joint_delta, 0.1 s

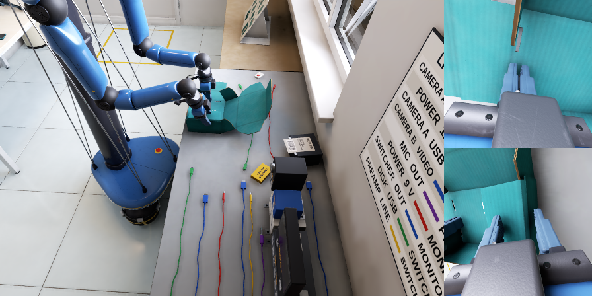R joints -20 6 98 14 -85 6, 500 -6 826, 23 34 -91, 29 -92 -27, 48. L joints -5 -4 101 -2 -91 17, 432 193 756, 10 2 -99, 21 -98 0, 6. Torso joints 676. Base. Camera 860 -898 1720, -20 63 -75, 95 32 1

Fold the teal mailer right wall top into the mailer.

R499504503500489490500 L500500496500502500494 B500500500
